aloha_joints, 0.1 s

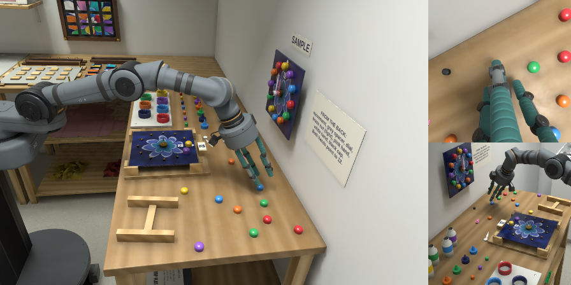R joints 11 5 64 36 -15 58 -47, 846 -212 44, 48 -13 -87, 19 -95 25, 42. Torso joints 644. Camera 551 -884 591, 18 83 -52, 98 -17 6
[0.198, 0.084, 1.110, 0.635, -0.261, 1.017, -0.813, 0.33, 0.644]

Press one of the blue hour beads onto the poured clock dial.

[0.201, 0.086, 1.124, 0.637, -0.237, 0.974, -0.819, 0.33, 0.644]
